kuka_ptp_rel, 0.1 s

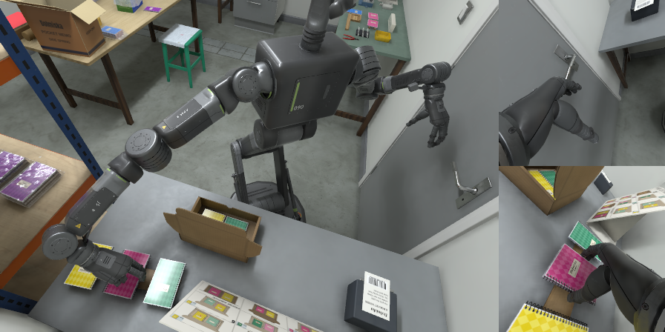R joints 33 68 -32 21 -64 88 61, 298 -684 861, 5 -3 -100, 54 84 1, 83, tips 15 -1 125, 24 97 126, 6 97 125, -9 41 58, -21 40 53. L joints -28 41 65 139 72 -98 3, 226 440 1046, 0 0 -100, -100 0 0, 96, tips 15 12 123, 21 -106 124, 4 -106 125, -13 -107 122, -28 -104 102. Torso joints 360. Base. Camera 616 -478 1689, -55 28 -79, 37 93 8

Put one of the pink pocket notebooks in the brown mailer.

R: PTP_REL {A1 -1.93, A2 1.52, A3 0.74, A4 2.92, A5 1.33, A6 -0.34, A7 1.59}
R: GRIP(68.5)
R: SET_ring({ring_x -0.9, ring_y 0.9, ring_z -1.4})
R: SET_little({little_x -0.3, little_y 0.9, little_z -1.3})
L: PTP_REL {A1 -0.02, A2 -0.05, A3 0.07, A4 0.01, A5 0.03, A6 -0.01, A7 -0.06}
